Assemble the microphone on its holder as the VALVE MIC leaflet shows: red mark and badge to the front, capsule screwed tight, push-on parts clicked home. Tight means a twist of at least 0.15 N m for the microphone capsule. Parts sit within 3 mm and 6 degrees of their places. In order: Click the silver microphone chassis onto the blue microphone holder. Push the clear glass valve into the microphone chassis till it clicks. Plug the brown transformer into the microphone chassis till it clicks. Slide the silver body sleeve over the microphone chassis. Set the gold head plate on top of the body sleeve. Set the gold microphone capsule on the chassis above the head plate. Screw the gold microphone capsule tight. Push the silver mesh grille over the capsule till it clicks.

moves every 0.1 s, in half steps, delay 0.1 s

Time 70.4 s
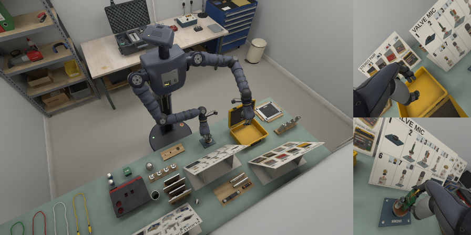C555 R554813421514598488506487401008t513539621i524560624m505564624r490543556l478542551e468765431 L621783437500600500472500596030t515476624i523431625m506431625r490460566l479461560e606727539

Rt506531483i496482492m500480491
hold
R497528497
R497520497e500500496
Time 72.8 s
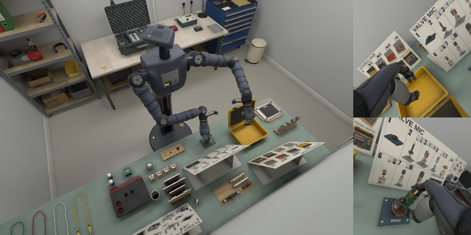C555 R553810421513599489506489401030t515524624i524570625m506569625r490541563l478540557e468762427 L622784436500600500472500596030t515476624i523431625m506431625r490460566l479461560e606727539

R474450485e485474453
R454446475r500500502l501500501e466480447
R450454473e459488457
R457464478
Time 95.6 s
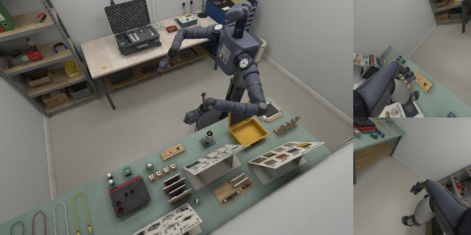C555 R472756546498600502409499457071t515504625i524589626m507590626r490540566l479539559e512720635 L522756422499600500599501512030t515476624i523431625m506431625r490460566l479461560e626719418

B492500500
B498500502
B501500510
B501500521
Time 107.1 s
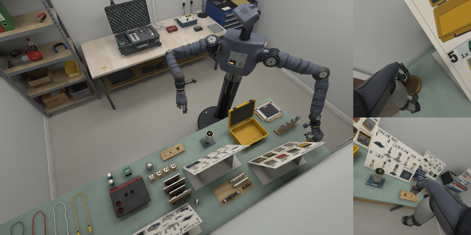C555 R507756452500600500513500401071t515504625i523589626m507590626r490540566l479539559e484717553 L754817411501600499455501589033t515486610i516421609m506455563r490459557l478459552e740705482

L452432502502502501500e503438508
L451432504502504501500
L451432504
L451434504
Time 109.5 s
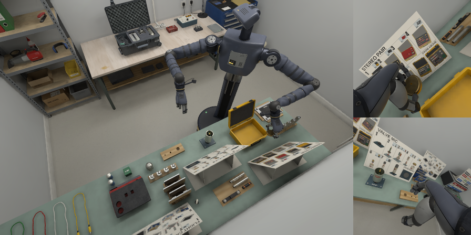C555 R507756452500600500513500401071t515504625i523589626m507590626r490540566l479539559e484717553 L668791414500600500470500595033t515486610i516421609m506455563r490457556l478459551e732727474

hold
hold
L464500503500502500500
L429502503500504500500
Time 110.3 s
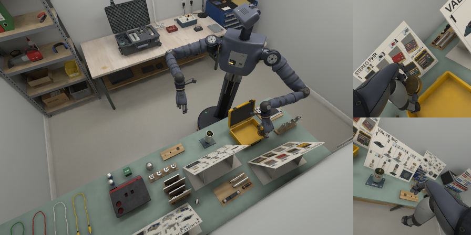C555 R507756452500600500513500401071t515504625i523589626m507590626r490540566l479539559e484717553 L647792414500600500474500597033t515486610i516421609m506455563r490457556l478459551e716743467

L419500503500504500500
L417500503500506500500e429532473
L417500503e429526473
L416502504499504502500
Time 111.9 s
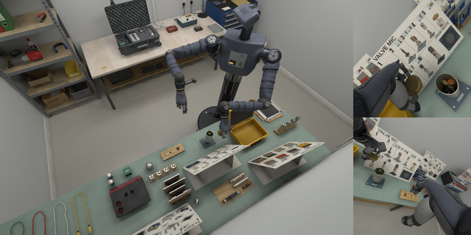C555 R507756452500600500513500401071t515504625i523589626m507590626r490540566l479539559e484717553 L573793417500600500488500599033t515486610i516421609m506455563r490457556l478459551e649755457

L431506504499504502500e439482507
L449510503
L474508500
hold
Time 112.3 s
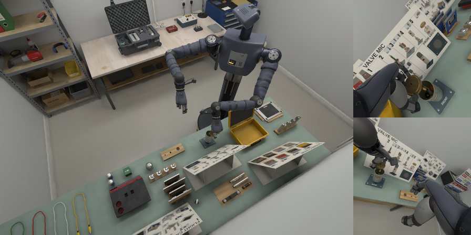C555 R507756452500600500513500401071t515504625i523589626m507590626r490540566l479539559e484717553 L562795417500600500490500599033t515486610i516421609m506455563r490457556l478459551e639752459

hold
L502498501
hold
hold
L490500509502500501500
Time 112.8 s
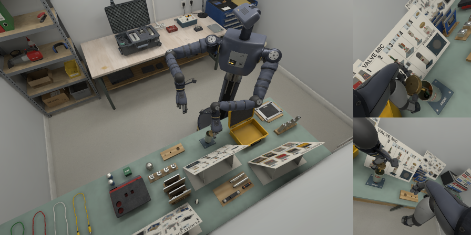C555 R507756452500600500513500401071t515504625i523589626m507590626r490540566l479539559e484717553 L562795417500600500490500599033t515486610i516421609m506455563r490457556l478459551e639752459

L480502518504500502500
L479504519504500502500
L486506514
L493508506502500501500
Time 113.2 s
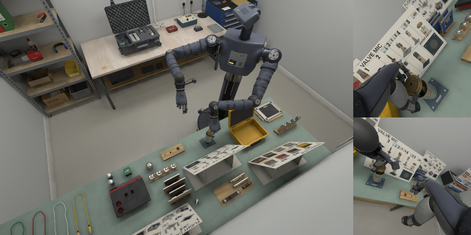C555 R507756452500600500513500401071t515504625i523589626m507590626r490540566l479539559e484717553 L558795421499600502490498599033t515486610i516421609m506455563r490457556l478459551e635752461

L499508502
L502508501
L502508501
hold
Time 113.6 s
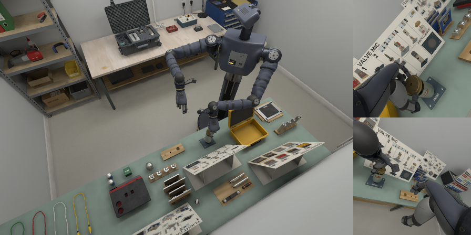C555 R507756452500600500513500401071t515504625i523589626m507590626r490540566l479539559e484717553 L557797421499600503490497599033t515486610i516421609m506455563r490457556l478459551e635753461

hold
hold
L500506500
L500514500
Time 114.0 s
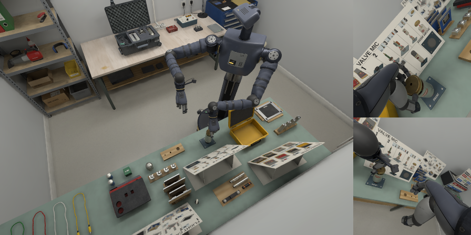C555 R507756452500600500513500401071t515504625i523589626m507590626r490540566l479539559e484717553 L557798421499600503490497599033t515486610i516421609m506455563r490457556l478459551e635753461

L500516500
L500514500
hold
hold
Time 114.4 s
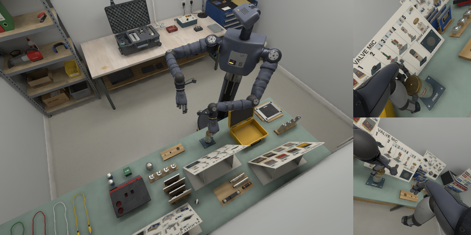C555 R507756452500600500513500401071t515504625i523589626m507590626r490540566l479539559e484717553 L557801421499600503490497599033t515486610i516421609m506455563r490457556l478459551e635754462

hold
L500500500
Lt501494499i500505500
Lt500498500i500502500
Lt500501501i500499501
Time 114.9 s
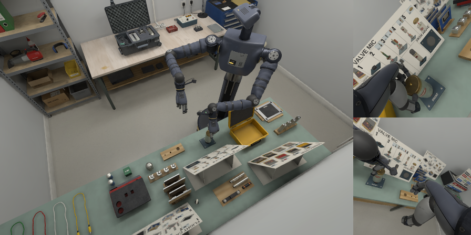C555 R507756452500600500513500401071t515504625i523589626m507590626r490540566l479539559e484717553 L557801421499600503490497599033t515486610i515420610m506455563r490457556l478459551e635754462

Lt499501503i500498504
Lt499503506i500497506
Lt499504508i500497507
Lt501505508i500495507m500501505r500502504l500501502
Lt501502503m500502507r500501503l500502505
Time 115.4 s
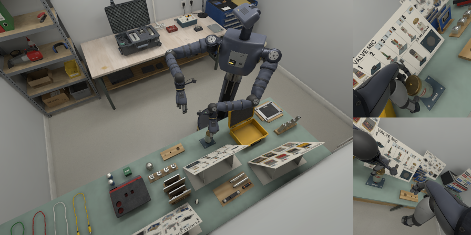C555 R507756452500600500513500401071t515504625i523589626m507590626r490540566l479539559e484717553 L557801421499600503490497599041t514492619i515415618m506456564r490457557l478459552e635754462

Lt500501501m500502508r500502507l500501504
Lt500501500m500500506r500500504
L502496501m500499504r500500504l501500502
L502482501t500501500r500500502
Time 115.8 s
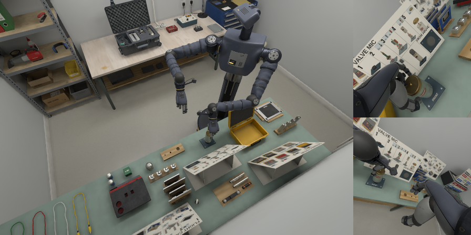C555 R507756452500600500513500401071t515504625i523589626m507590626r490540566l479539559e484717553 L557801421499600503490497599043t515493620i515413621m506457573r490459563l478460556e635754462

L503462499r500500502l500500502
L518440494500496500500m500500501r500500502l500500502
L539424490500494500500r500500502e530484469
L558422485500492500500r500501501e542484465
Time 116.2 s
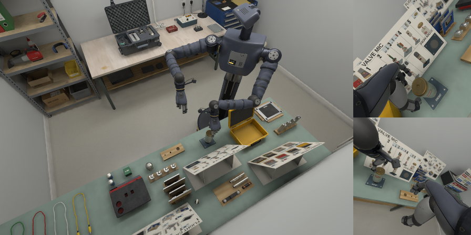C555 R507756452500600500513500401071t515504625i523589626m507590626r490540566l479539559e484717553 L561789420498600502488497599044t515493620i515413621m506456574r490459565l478460559e639752458

L569422481500492500500r500501501l501500501e548484468
L573424480501492498500e550480469
L573424480501490498500e553464461
L573422480501490498500e552460463
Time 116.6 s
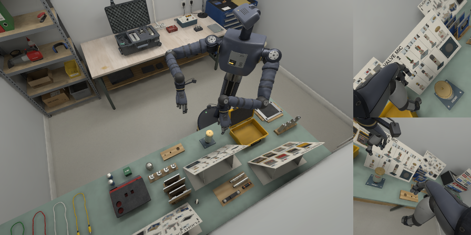C555 R507756452500600500513500401071t515504625i523589626m507590626r490540566l479539559e484718553 L575774417498600502482498598044t515493620i515413621m506457574r490460566l479460559e647749453

L571424480501490498500e548462468
L563434483502492501500e549446464
L551446486502494501500e550432462
L532468491501496498500e531452476
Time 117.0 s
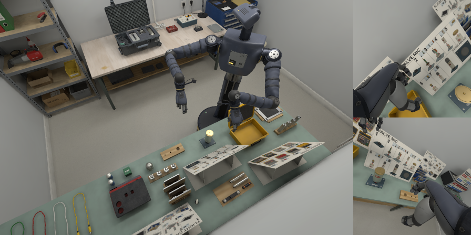C555 R507756452500600500513500401071t515504625i523589626m507590626r490540566l479539559e484717553 L590757412498600502475498597044t515493620i515413621m506457574r490460566l479460559e661735443

Le510482491
hold
hold
hold
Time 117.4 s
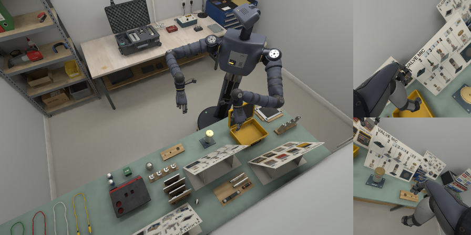C555 R507756452500600500513500401071t515504625i523589626m507590626r490540566l479539559e484718553 L592756412499600502474498597044t515493620i515413621m506457574r490460566l479460559e663733442

B500500496
B500500489
B500500480
R497500503 B500500472
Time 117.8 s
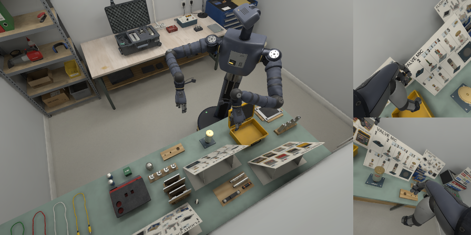C555 R504756455500600500510500401071t515504625i523589626m507590626r490540566l479539559e484717557 L588756413498600502477497597044t515493620i515413621m506457574r490460566l479460559e659733441

L495500502 B500500464
B500500457
R499500502 B500500450
B500500444
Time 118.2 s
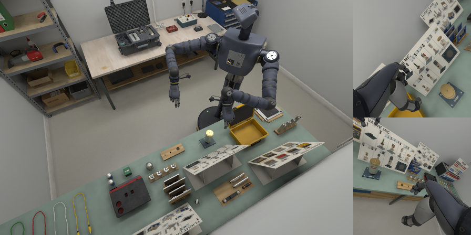C555 R492756472500600500497500400071t515504625i523589626m507590626r490540566l479539559e485717575 L569756419499600503490497599044t515493620i515413621m506457574r490460566l479460559e643733437

L499498502 B500500439
B500500434
R498500504 B500500429
B500500425
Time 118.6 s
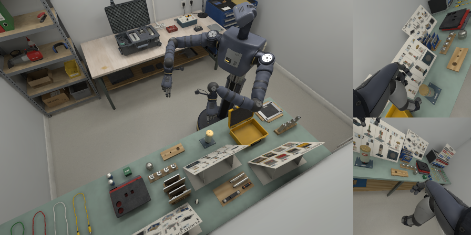C555 R478756496500600500480500402071t515504625i523589626m507590626r490540566l479539559e489717595 L545756430499600503507497600044t515493620i515413621m506457574r490460566l479460559e625733435

B500500423
B500500421
B500500419
B500500418
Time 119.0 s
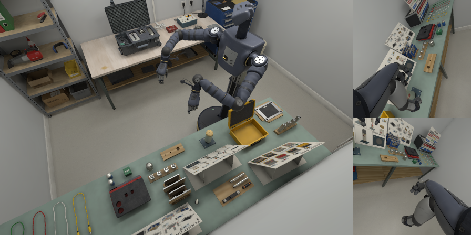C555 R467756537500600500455500411071t515504625i523589626m507590626r490540566l479539559e506717633 L514756456500600503534497594044t515493620i515413621m506457574r490460566l479460559e589733440

B500500418
B500500420
B500500422
B500500424
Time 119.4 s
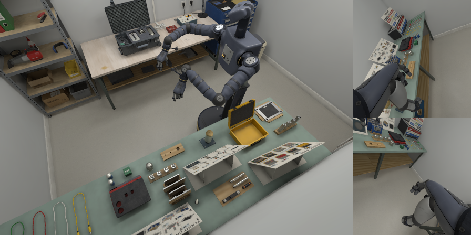C555 R466756571500600500436500423071t515504625i523589626m507590626r490540566l479539559e522717654 L494756482501600503553497585044t515493620i515413621m506457574r490460566l479460559e567733449

B500500428
B500500432
B500500437
B500500443
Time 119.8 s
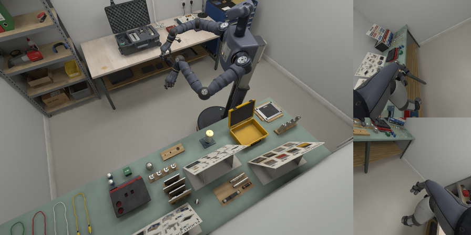C555 R474756609500600500420500440071t515504625i523589626m507590626r490540566l479539559e551717677 L479756515501600502572497569044t515493620i515413621m506457574r490460566l479460559e540733468

B500500449
R502498496 B500500456
B500500463
R499500497 B500500471
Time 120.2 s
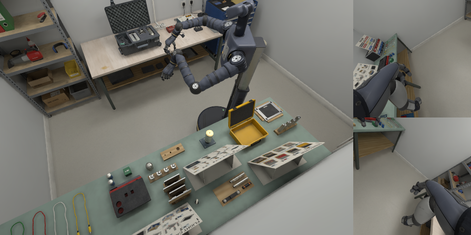C555 R481756627500600500413500451071t515504625i523589626m507590626r490540566l479539559e565717684 L475756534502600502580498560044t515493620i515413621m506457574r490460566l479460559e530733477

R499500497 L502500496 B500500478
B500500486
R500500496 L500500496
B502500500
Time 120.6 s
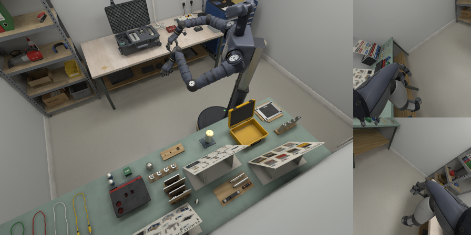C555 R486756635500600500410500456071t515504625i523589626m507590626r490540566l479539559e574718688 L474756542502600502584498555044t515493620i515413621m506457574r490460566l479460559e525733484

B505500503
R498500499 B509500506
B513500509
B517500510
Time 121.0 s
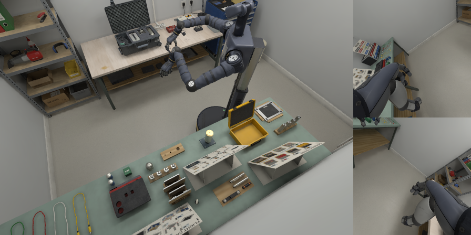C555 R481756633500600500411500455071t515504625i523589626m507590626r490540566l479539559e569718688 L471756540501600502583498556044t515493620i515413621m506457574r490460566l479460559e522733483

B521500512
B525500514
B529501517
B532501519
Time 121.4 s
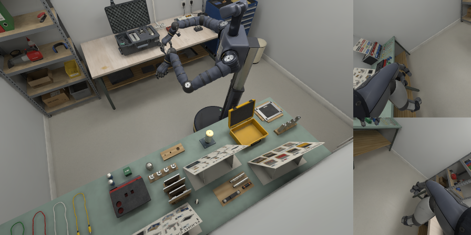C555 R467756628500600500413500451071t515504625i523589626m507590626r490540566l479539559e552718686 L461756534501600502580498560044t515493620i515413621m506457574r490460566l479460559e515733480

B536501519
B539501520
R496500498 B542501523
B545501525
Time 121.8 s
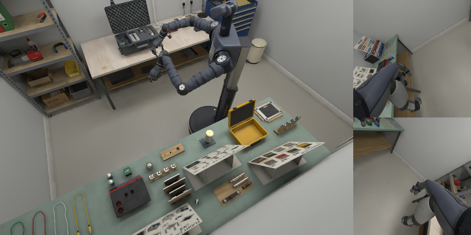C555 R446756619500600500416500445071t515504625i523589626m507590626r490540566l479539559e527718683 L446756525501600502576498565044t515493620i515413621m506457574r490460566l479460559e503733474

L499502497 B549501527
B552501529
B554502530
B556502532
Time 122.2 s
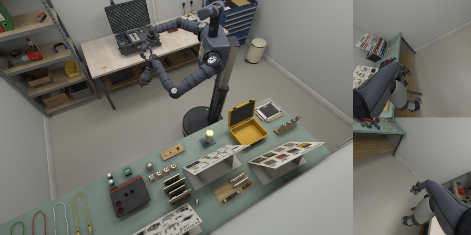C555 R418756604500600500421500438071t515504625i523589626m507590626r490540566l479539559e493718675 L427756511501600502570498571044t515493620i515413621m506457574r490460566l479460559e489733465

B559502532
B562502533
B564502535
L499500497 B565502536
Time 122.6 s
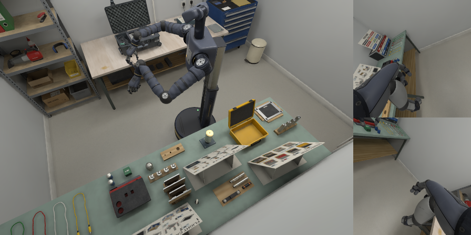C555 R388756584500600500428500430071t515504625i523589626m507590626r490540566l479539559e455718663 L406756493501600502562498578044t515493620i515413621m506457574r490460566l479460559e472733453

B567502537
B568503538
B569503539
B570503538
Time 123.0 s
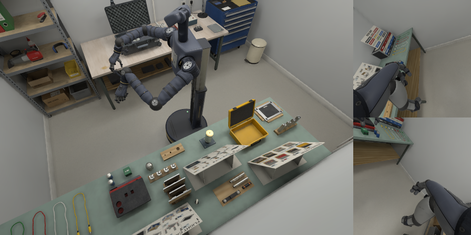C555 R356756558500600500437500422071t515504625i523589626m507590626r490540566l479539559e413718644 L385756469501600503552498585044t515493620i515413621m506457574r490460566l479460559e456733438

B572503538
B572503539
B572503539
B573503540
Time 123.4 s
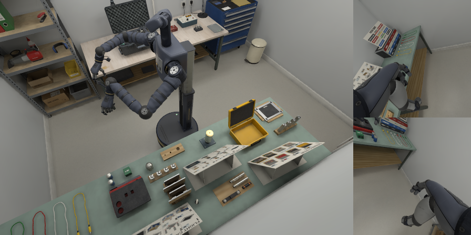C555 R326756526500600500447500415071t515504625i523589626m507590626r490540566l479539559e373718619 L366756442500600503542497591044t515493620i515413621m506457574r490460566l479460559e440733420

B573503540
B572503539
B571503539
B571503539
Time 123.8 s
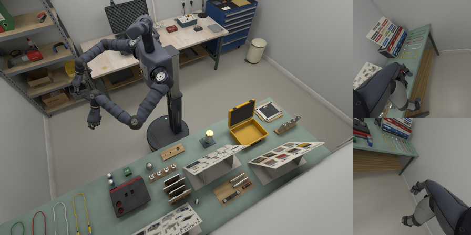C555 R300756491500600500458500409071t515504625i523589626m507590626r490540566l479539559e335718589 L351756412500600503530497595044t515493620i515413621m506457574r490460566l479460559e427733400

B570503538
B569503537
B567503536
B566502535
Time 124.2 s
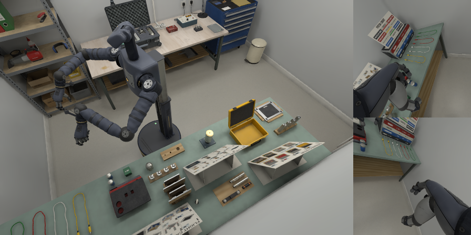C555 R280756454500600500470500405071t515504625i523589626m507590626r490540566l479539559e303718556 L339756382500600503518497598044t515493620i515413621m506457574r490460566l479460559e416733379

B564502534
B562502535
B560502534
B558502531
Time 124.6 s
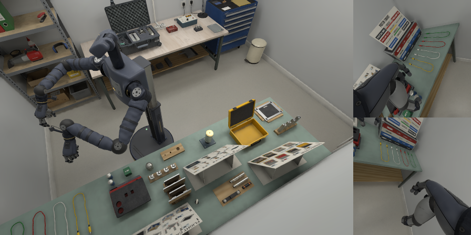C555 R265756420500600500480500402071t515504625i523589626m507590626r490540566l479539559e277718523 L332756354499600503508497600044t515493620i515413621m506457574r490460566l479460559e409733359

B555502530
B552502528
B550502526
B547501524
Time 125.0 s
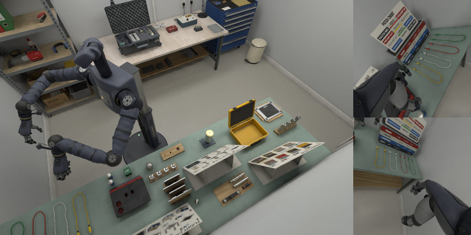C555 R256756389500600500489500401071t515504625i523589626m507590626r490540566l479539559e258718492 L329756330499600503498497600044t515493620i515413621m506457574r490460566l479460559e405733342

B543501522
B540501521
L501498503 B537501520
B534501517
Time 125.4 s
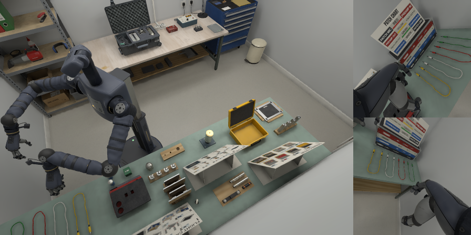C555 R251756365500600500496500400071t515504625i523589626m507590626r490540566l479539559e246718468 L328756311499600503491497600044t515493620i515413621m506457574r490460566l479460559e403733329

R500498504 L499500502 B530501515
B526501512
B522500510
B519500508
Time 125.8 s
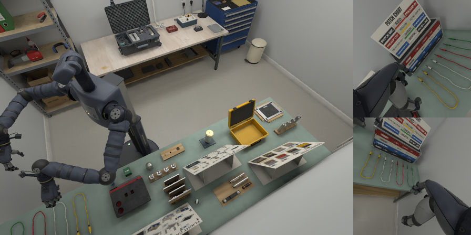C555 R248756349500600500501500400071t515504625i523589626m507590626r490540566l479539559e238717452 L327757299499600503487497599044t515493620i515413621m506457574r490460566l479460559e401733320

B515500507
R502500501 B511500506
B507500505
hold
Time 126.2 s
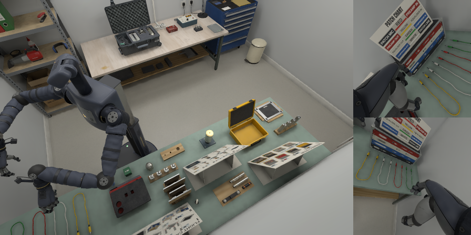C555 R247757342500600500502500400071t515504625i523589626m507590626r490540566l479539559e235718446 L327757293499600503485497599044t515493620i515413621m506457574r490460566l479460559e400733316

B501500508
B500500518
R503498499 L503498499 B500500532
B500500545
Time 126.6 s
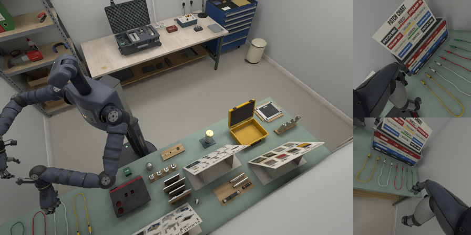C555 R251756337500600499507499400071t515504625i523589626m507590626r490540566l479539559e235718439 L333756292499600502480498598044t515493620i515413621m506457574r490460566l479460559e406733317

L506502496 B500500556
R504500495500498500500 B500500564
B499500569
L502498501 B499500572
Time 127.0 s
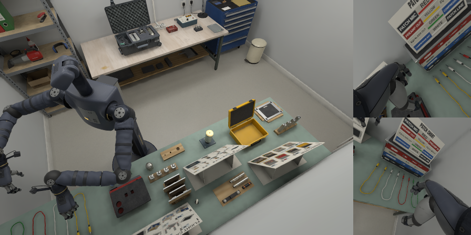C555 R273756315500600500527500404071t515504625i523589626m507590626r490540566l479539559e237718412 L362756286498600502462497592044t515493620i515413621m506457574r490460566l479460559e428733325

R501498503 L501498503500498500500 B500500574
B500500572
B500500567
B500500560
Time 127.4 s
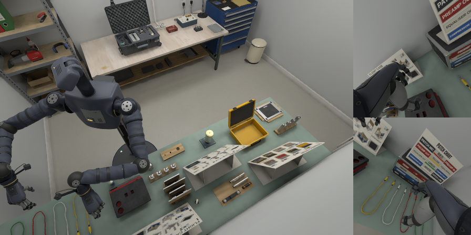C555 R302756296500600500547500412071t515504625i523589626m507590626r490540566l479539559e245718383 L395756287498600502442497581044t515493620i515413621m506457574r490460566l479460559e451733340

B500500550
R497500503 B499500539
B499500526
R495500502 L496498500 B500500513
